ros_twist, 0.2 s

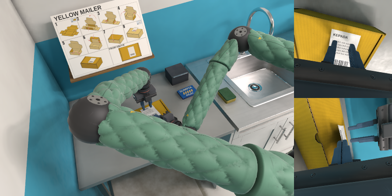R 678 314 112, 94 15 -30, 31 -3 95, 0. L 766 314 117, -1 1 -100, -12 -99 0, 29. Base. Camera 70 628 956, 64 -29 -71, -52 -84 -12

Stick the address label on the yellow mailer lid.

right_twist: {linear: {x: -0.013, y: 0.005, z: -0.034}, angular: {x: 0.00, y: 0.00, z: 0.00}}
right_gripper: {position: 0.000}
left_twist: {linear: {x: -0.003, y: -0.018, z: -0.090}, angular: {x: 0.00, y: 0.00, z: 0.00}}
left_gripper: {position: 0.029}
cmd_vel: {linear: {x: 0.000, y: 0.000}, angular: {z: 0.00}}
